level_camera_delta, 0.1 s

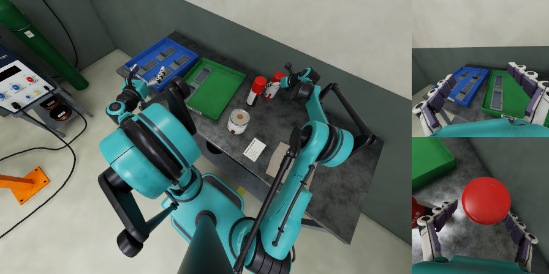R 423 679 668, -12 78 61, 98 0 19, 102. L -239 447 538, 24 7 97, 97 -11 -23, 116. Camera 786, 0 91 42, 100 0 0

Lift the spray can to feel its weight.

R506453463 L500500499
